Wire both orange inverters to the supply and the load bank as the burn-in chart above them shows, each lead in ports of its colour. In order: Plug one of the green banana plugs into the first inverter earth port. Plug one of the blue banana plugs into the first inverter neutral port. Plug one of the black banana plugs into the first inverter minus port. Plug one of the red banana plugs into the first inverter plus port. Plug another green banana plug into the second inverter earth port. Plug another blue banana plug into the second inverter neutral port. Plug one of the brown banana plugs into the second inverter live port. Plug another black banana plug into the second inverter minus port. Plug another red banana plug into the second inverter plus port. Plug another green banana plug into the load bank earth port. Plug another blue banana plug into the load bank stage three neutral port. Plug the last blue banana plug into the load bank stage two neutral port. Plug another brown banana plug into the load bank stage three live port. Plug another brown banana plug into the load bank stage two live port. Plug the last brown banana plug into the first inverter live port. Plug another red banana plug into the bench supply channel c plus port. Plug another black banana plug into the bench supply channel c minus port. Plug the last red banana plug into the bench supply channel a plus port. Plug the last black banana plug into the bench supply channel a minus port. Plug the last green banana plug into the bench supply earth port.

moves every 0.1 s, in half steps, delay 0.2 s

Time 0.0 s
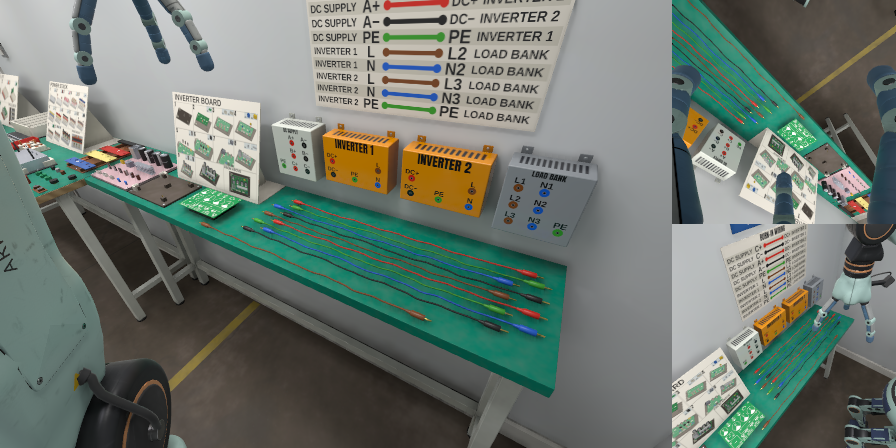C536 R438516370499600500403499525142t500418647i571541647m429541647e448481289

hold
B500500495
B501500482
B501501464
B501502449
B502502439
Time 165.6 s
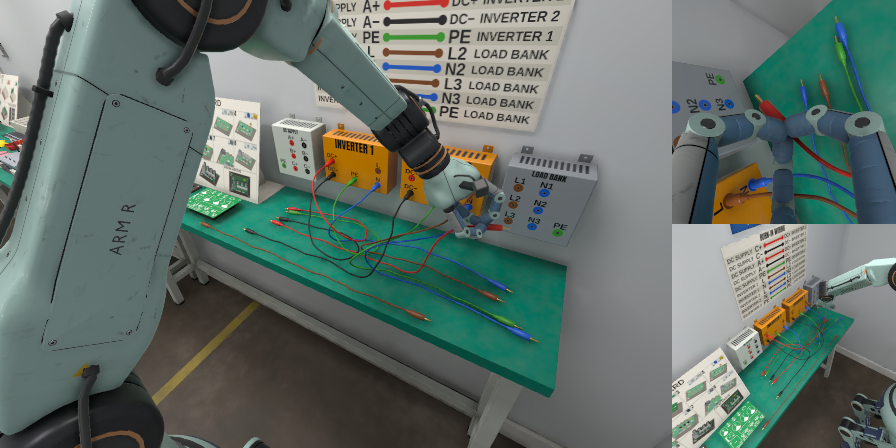C536 R563590366565575488425566508000t500494630i509504633m491504633e474497320

R447486552491450498500
R445488553493450496500
R447490555493448496500
R451492553491448495500
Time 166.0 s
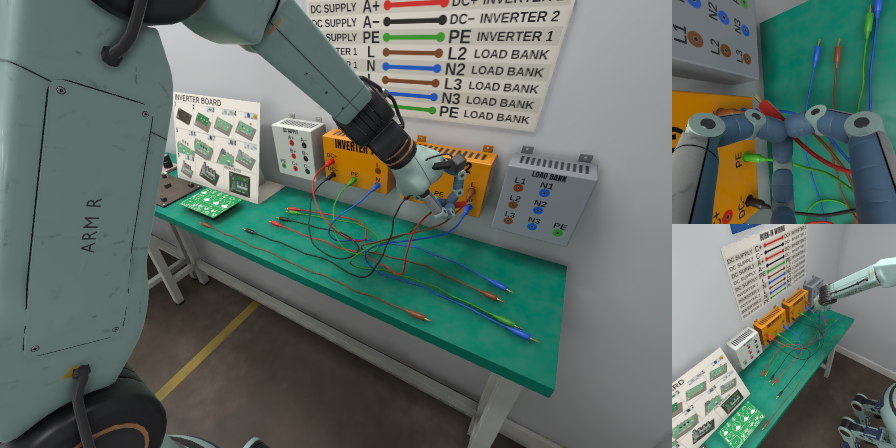C536 R551586378567574508430566474000t500494631i509504633m491504633e467492316

R452494554491450495500
R458498554492450494500t500511492
R462502555492450491500
R473506548491456492500
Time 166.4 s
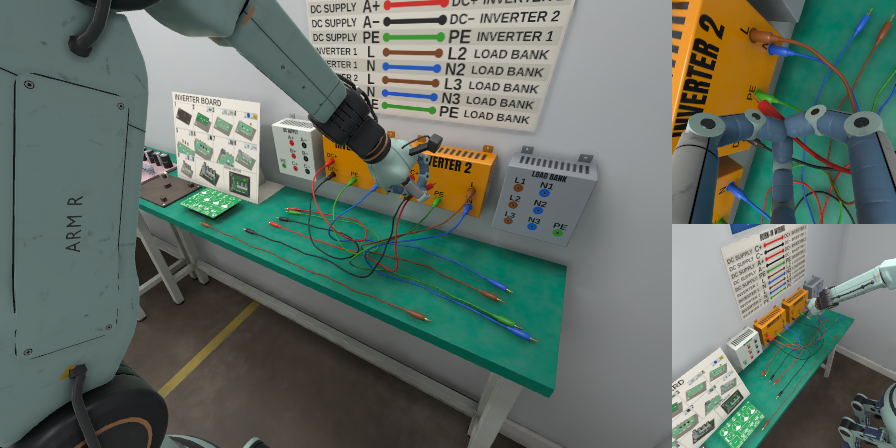C536 R540584391563573528449566445000t500494631i509504633m491503633e462490314

R484512541492464494500
R497516534495478496500
R504518527t500509493i483491485m517491485
R504512514500498500500t500507496i486493489m514493489
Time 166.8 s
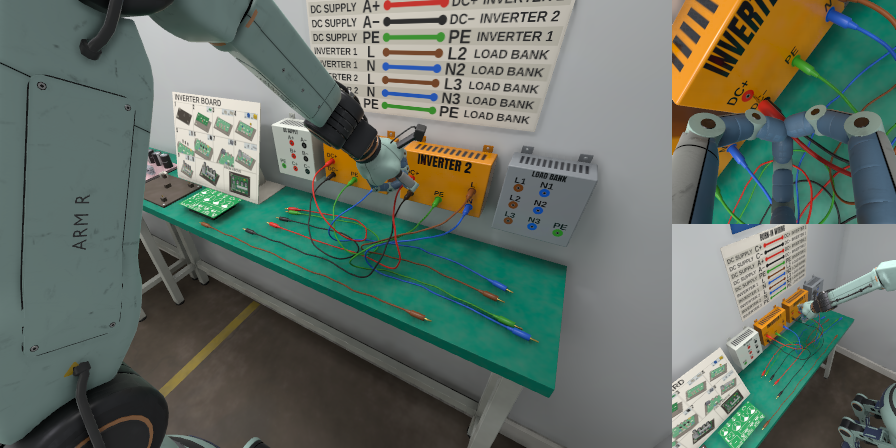C536 R535586400557571540470564429000t500494631i509504633m491504633e463491315

hold
Rt500507495
R500500500m515493488
hold
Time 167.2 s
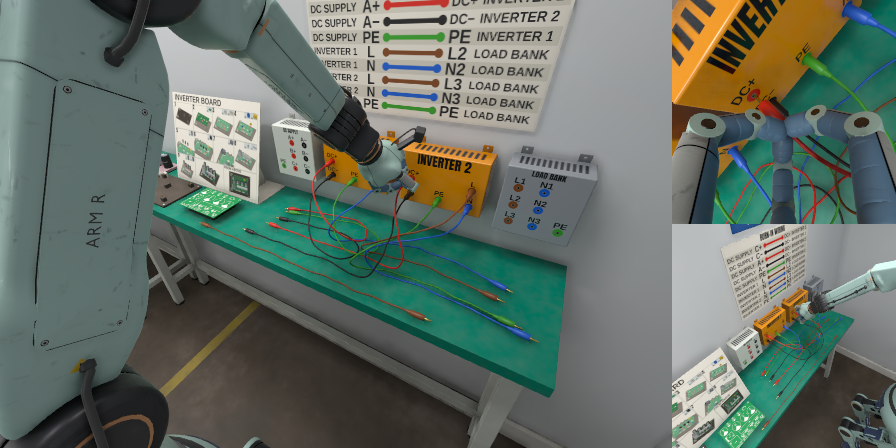C536 R536588404556571542473563427000t500494631i509504634m491504634e464492318

hold
R502504504497498500500
R502508510494496501500
R502510510
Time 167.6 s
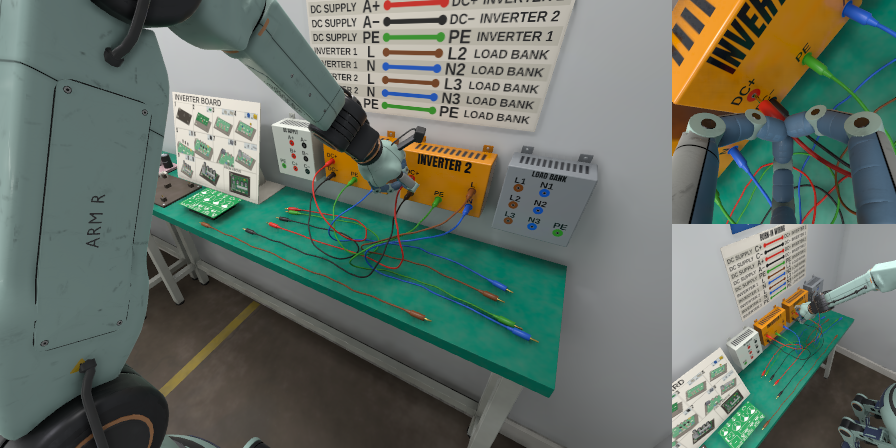C536 R536588404556572542473563427000t500494631i509504634m491504634e464492318

R502508507
R502506504
R501506506
R504504508
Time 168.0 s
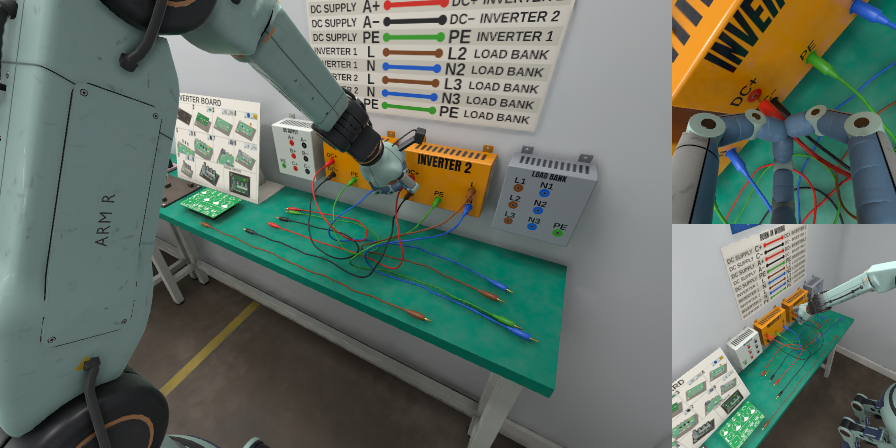C536 R536590406555573541474562426000t500494631i509504634m491504634e465494320

R506500508
Rt500508495i485492487m516492487
Rt500509494i483491485m517491485
Rt500510493i482490484m519490484
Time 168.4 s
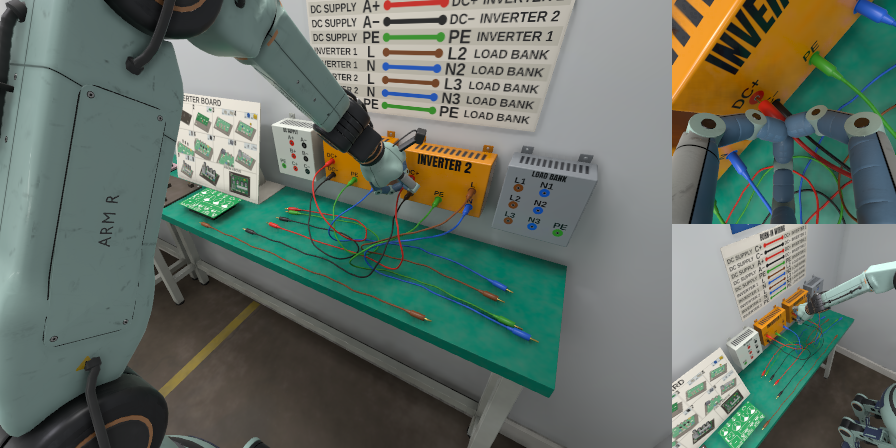C536 R537591407555573541474562426000t500495631i509504634m491504634e466495321

Ri481489483m519489483
R502500504
R504500508t500510492
R507500511
R508502512
R510500513
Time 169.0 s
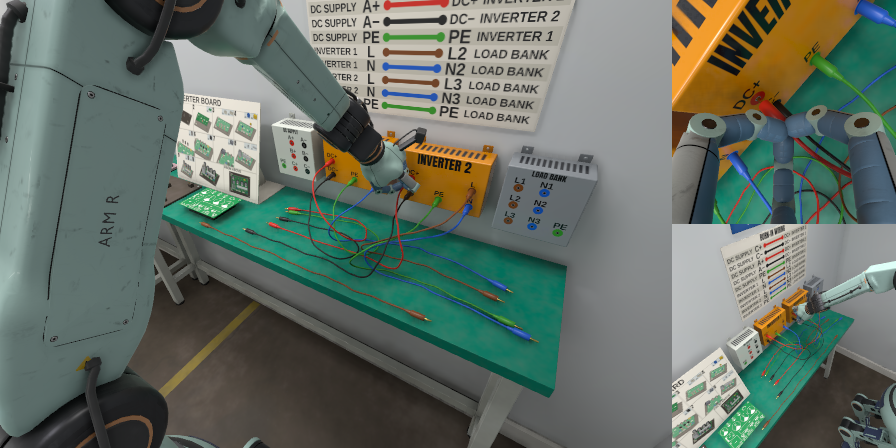C536 R537591407555573541474562425000t500495631i508505634m491504634e466495322

R510500516
R512500517
R512502517
R510500516
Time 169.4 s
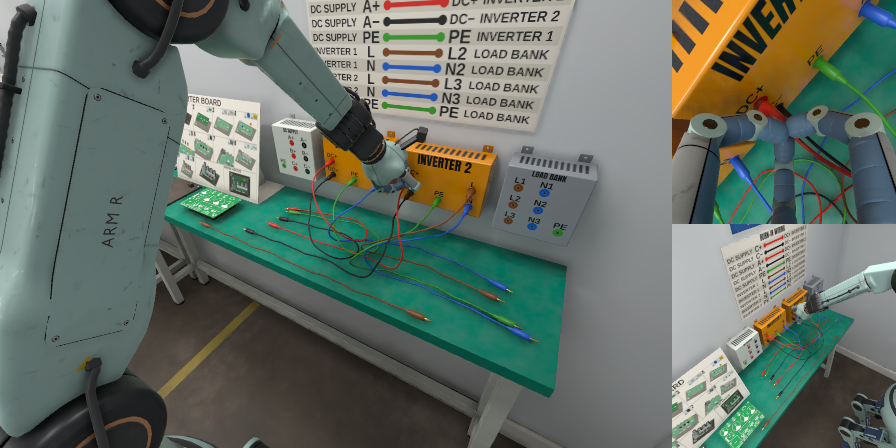C536 R538590408555573541474561425000t500496630i508505634m491505634e467496323

hold
hold
hold
R505502507t500508494
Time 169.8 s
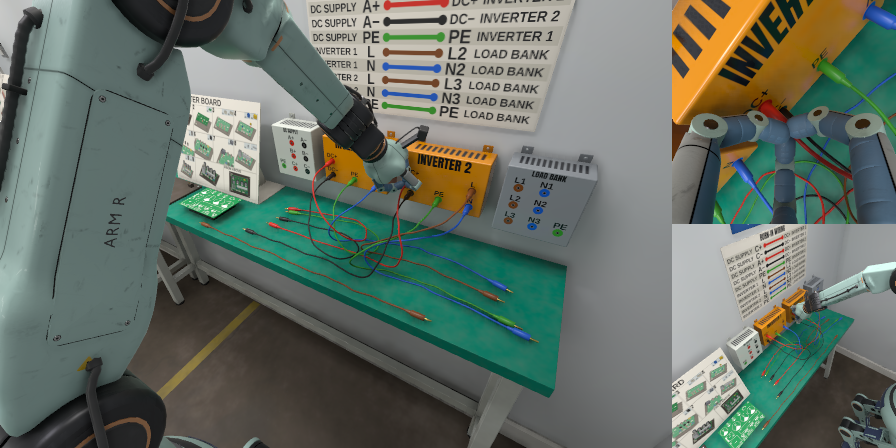C536 R538590409555573541474561425000t500497629i508506634m491506634e467496323

R500502500t500504497i486491488m514491488
R500502500t500495501i497497495m503497495
R500502500t500489502i505502498m496502498
R498498496t500488503i506503499m494503499
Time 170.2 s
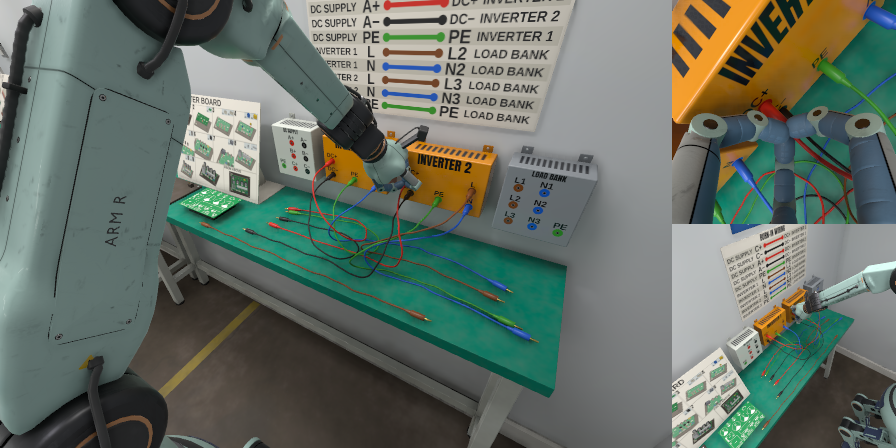C536 R538590409555573541474561425000t500496630i508506634m491505634e467496323

R493490489i506504500m494504500
R490474481501500498500i503502501m496502501
R490464471504504498500t500499500m499501500
R499468448509524505500
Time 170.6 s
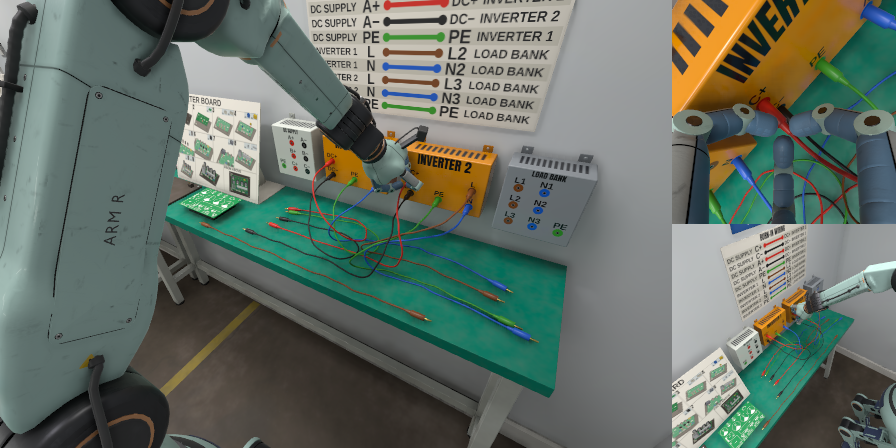C536 R537590408555573541474562426015t500484632i513507632m487507632e466495322

R510482425513544513500t500501500
R524502418514554514500
R538520417513558516500
R547528419511560515500
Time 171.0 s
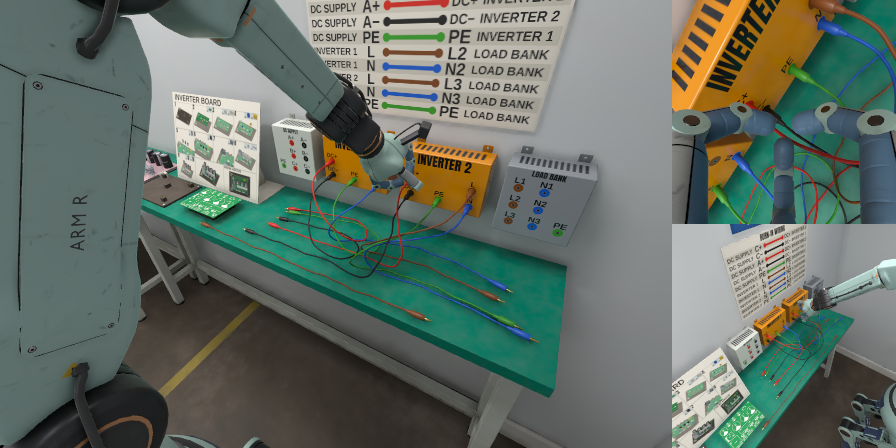C536 R537583397559572536460565435017t500483632i514508633m486508632e462490314

R549532419509560510500
R552532419509560508500
R554532423511560506500
R555532424513562503500
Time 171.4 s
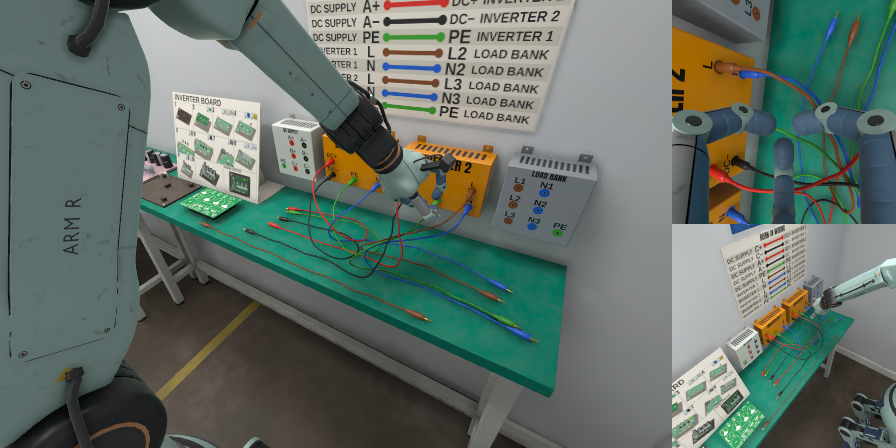C536 R546589378563576517431565467017t500484633i514508633m486508632e464490313

R553534427513562500500
R551536433511560499500
R551546436508560499500
R545564446506554499500
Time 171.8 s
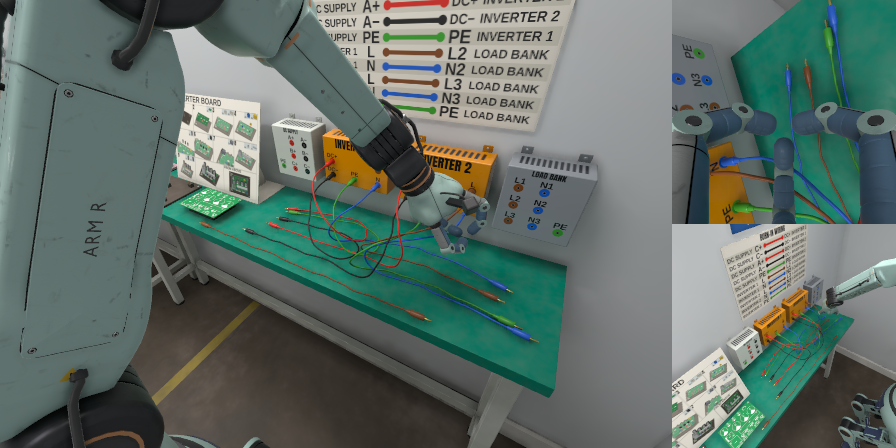C536 R558596361563577495423564507017t500484633i514508633m486508632e471494316

R539582457503546500500
R525584474497528503500
R513576487493510505500
R507556495493502505500
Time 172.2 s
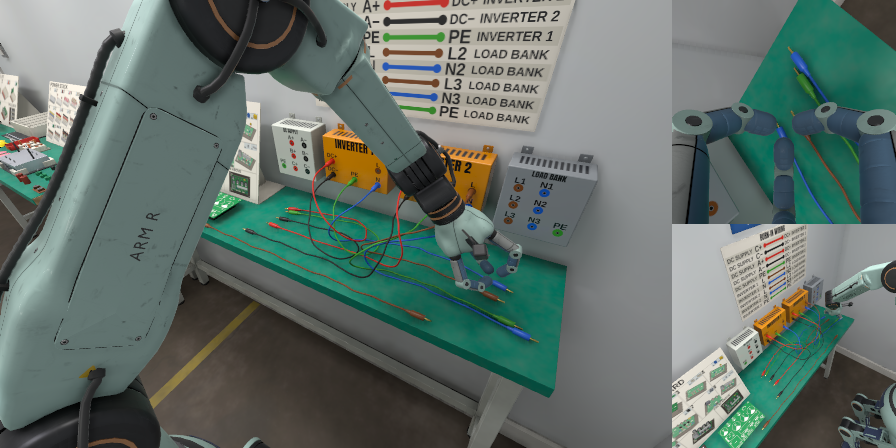C536 R568610348557578474433562540017t500484633i514508633m486508632e483503323

R503538497
R500520500499500502500
hold
hold
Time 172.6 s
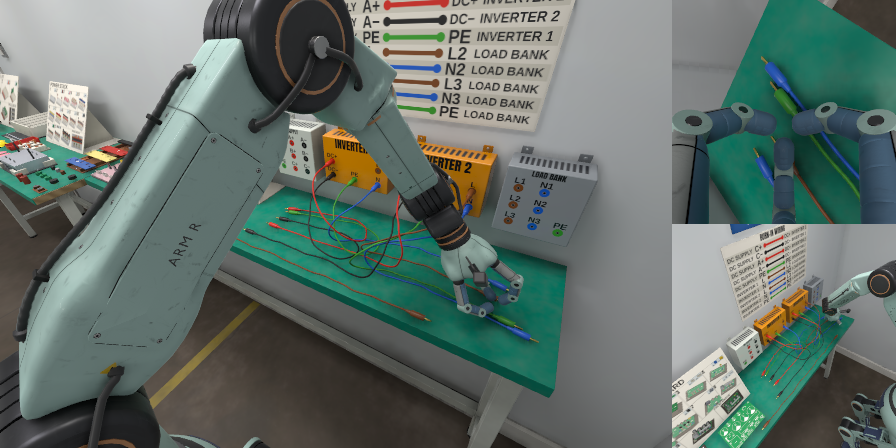C536 R570623346553579468433562542017t500484633i514508633m486508632e490511328

R500498500
hold
hold
R508510494500496500500
R515522489
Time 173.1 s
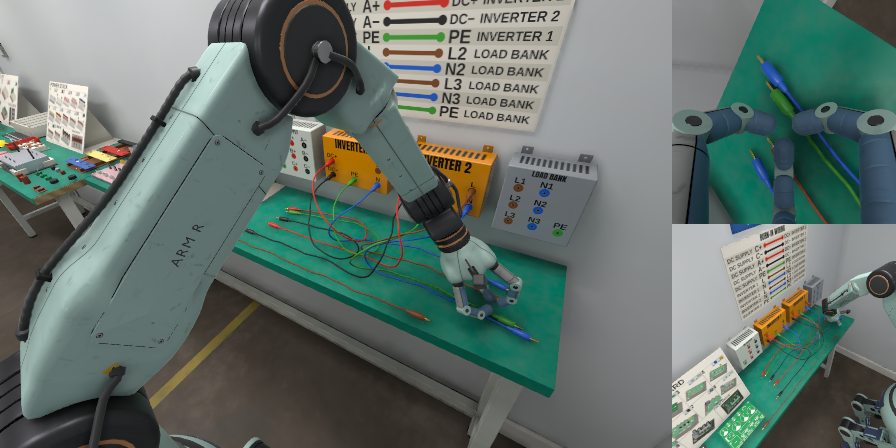C536 R569623346552579468433561541017t500484633i514508633m486508632e490512328

R515526489500498500500
R509522495
R504518498
R500514500
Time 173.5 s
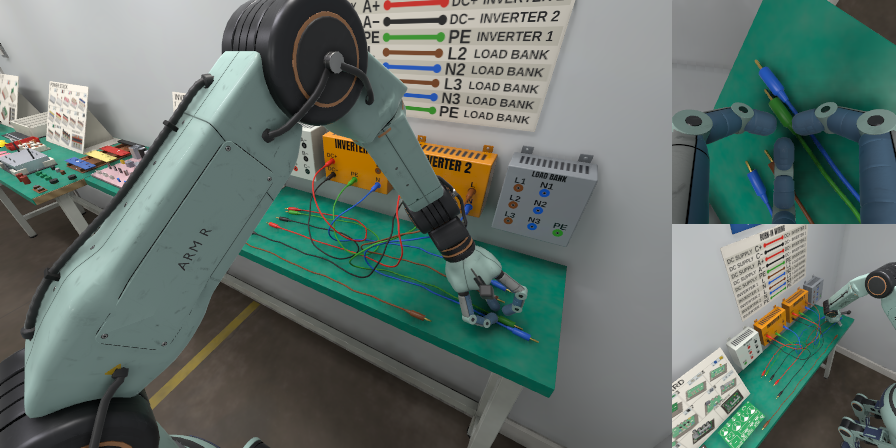C536 R572628344553579469432561540017t500484633i514508633m486508632e492514328

R500510500
hold
Rm500501501
Rt500505500i496499501m504499501
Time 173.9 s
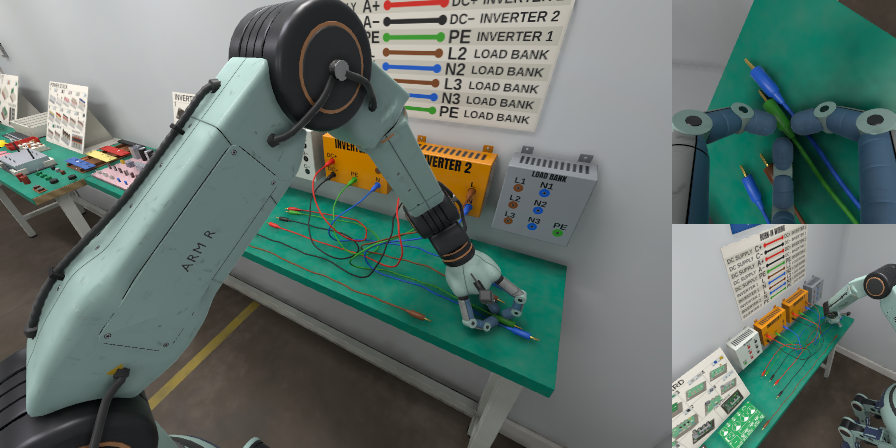C536 R572630344553579469432561540016t500484633i514507632m486507632e493516329

hold
Rt500505500
Ri495499500m505499500
Rt500499500i495498500m505498500
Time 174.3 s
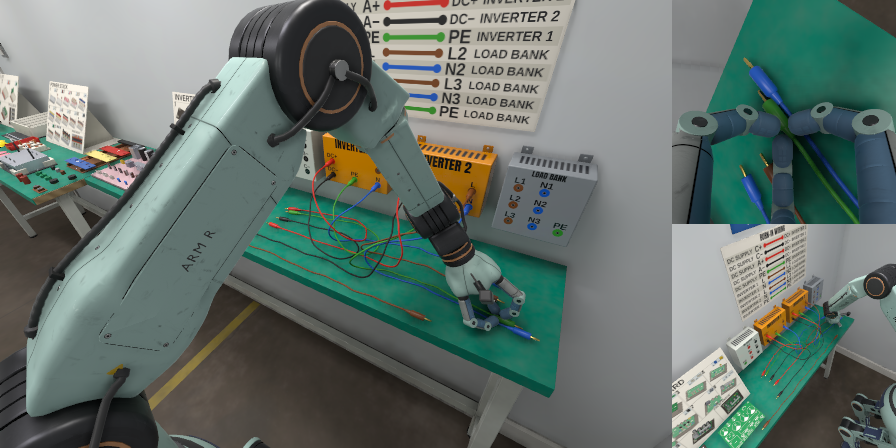C536 R572630344553579469432561540009t500488633i512505633m488505632e493516329

Ri495498500m501501500
Rt500502499i496499498m504499498
Rt500505498i494498496m506498496
Rt500505497i494498495m507498495
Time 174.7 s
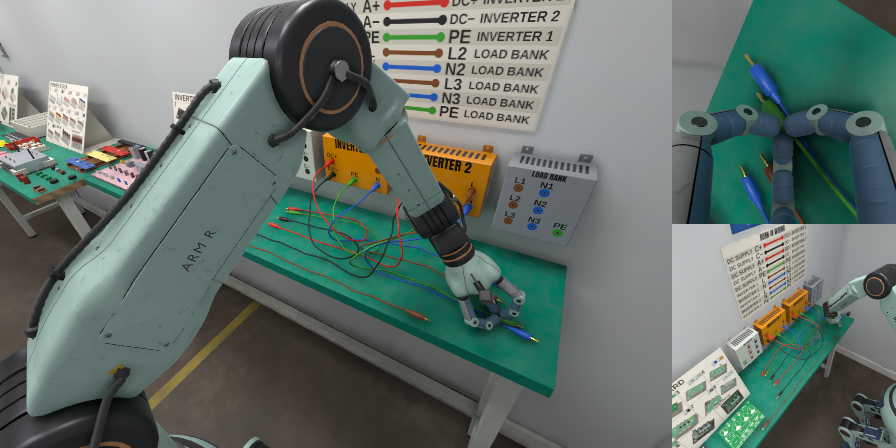C536 R572630344553579469432561540006t500488633i509504634m490504633e493516329

Rt500505497i493497494m507497494
Rt500505498i492497494m508496494
Rt500505498i491496493m509496493
hold
Rt500504499i490496493m510496494
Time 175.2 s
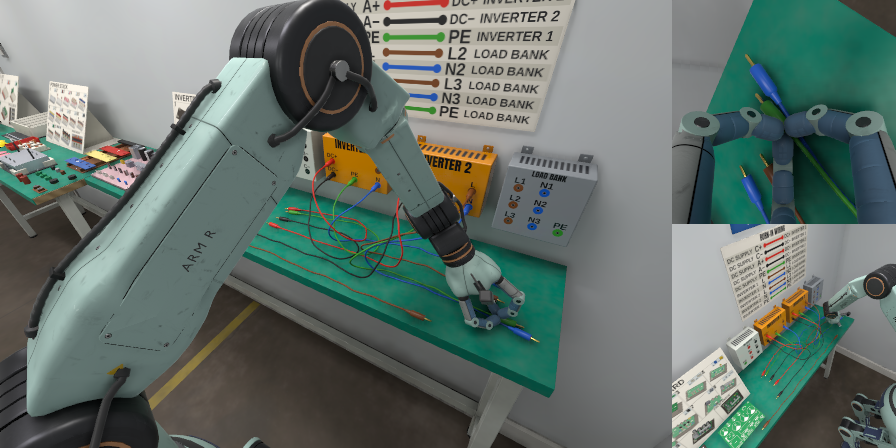C536 R572630344553579469432561540004t500491630i509504633m490504633e494516329

Rt500504498i490496492m510496493
Ri489495492m511495492
Rt500505497i488495491m512495491
Rt500506497i487494490m513494490
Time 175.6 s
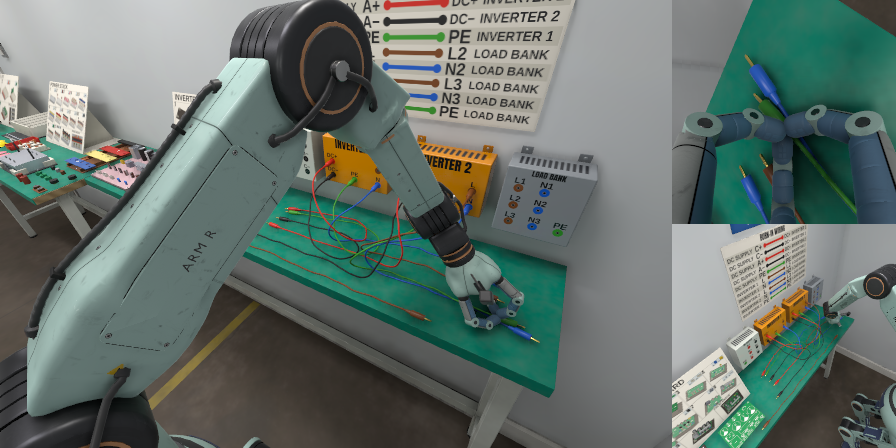C536 R572630344553579469432561540002t500493630i509504633m491504632e494516329

R501500498
R501494498t500507496i486493488m514494489
R500488500i485493488m515493488
R500482500t500507495i484492487
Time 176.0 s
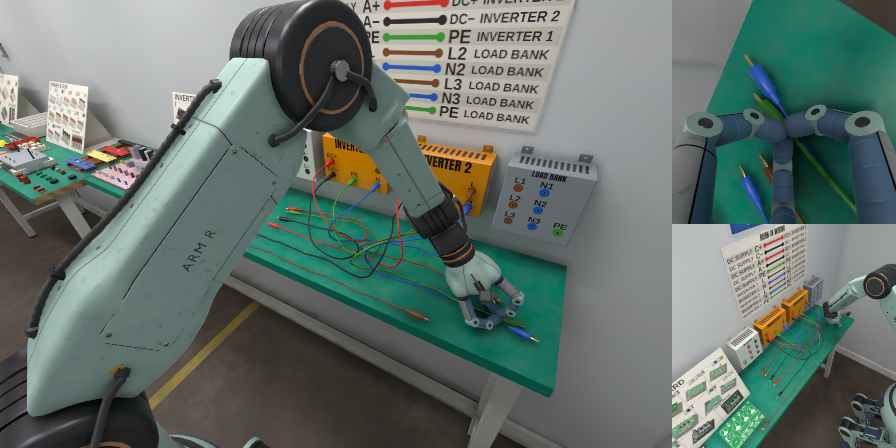C536 R572630344553579469432561540001t500493630i509504633m491504633e494516329

R500478500t500508495i484492486m516492487
R500474500i483492486m517492486
R500474500t500509494i482491485m517491485
R498484499
